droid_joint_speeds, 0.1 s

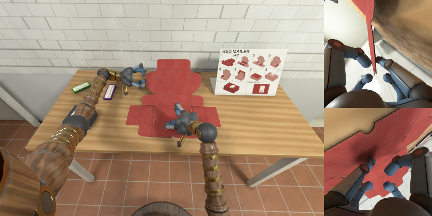R joints 26 -3 -44 127 12 -75 -15, 632 17 43, 65 44 -62, 51 36 78, 37, tips 0 -23 188, 35 0 132, 0 34 132, -34 0 132. L joints 37 50 -42 49 111 -81 -88, 873 233 114, 26 -95 -18, -5 17 -98, 15, tips 0 0 178, 34 0 132, 0 -34 132, -34 0 133. Torso joints 266. Base. Camera 114 15 727, 64 11 -76, 17 -99 0

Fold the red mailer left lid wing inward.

[-0.24, -0.55, -0.12, 0.21, -0.56, 0.28, 0.08, 0.88, 0.000, 0.041, -0.019, 0.000, 0.000, 0.000, 0.000, 0.000, 0.000, 0.000, 0.000, 0.000, 0.00, 0.00, 0.00, -0.01, 0.00, 0.00, 0.00, 0.93, 0.000, 0.000, 0.000, 0.000, 0.000, 0.000, 0.000, 0.000, 0.000, 0.000, 0.000, 0.000, 0.000, 0.000, 0.000, 0.00]
